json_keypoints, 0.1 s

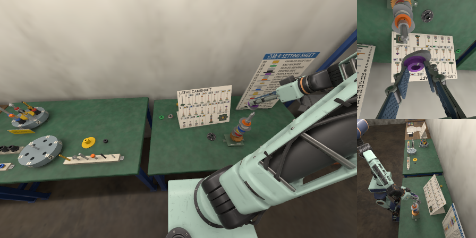R 420 -287 395, 49 28 -82, -50 87 0, 35. Base. Camera -4 131 805, 62 -4 -78, -6 -100 0
{"arm": {"points": [360.1, -321.5, 493.7, 433.2, -311.4, 395.2, 405.8, -263.5, 395.2]}, "base": [0.0, 0.0, 0.000]}

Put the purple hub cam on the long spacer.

{"arm": {"points": [352.4, -339.1, 487.7, 415.9, -311.5, 389.2, 405.3, -294.5, 389.2]}, "base": [0.1, 0.0, 0.000]}
